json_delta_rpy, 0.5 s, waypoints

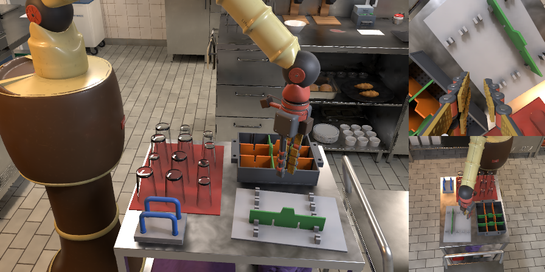R 691 -326 117, -1 0 -100, -69 -72 0, 22. Base. Camera 460 -1072 699, 2 84 -54, 100 -2 0

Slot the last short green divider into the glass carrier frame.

{"arm": {"position": {"x": -0.3, "y": -104.4, "z": -6.5}, "rotation": {"roll": 0.0, "pitch": -0.2, "yaw": 33.7}}}
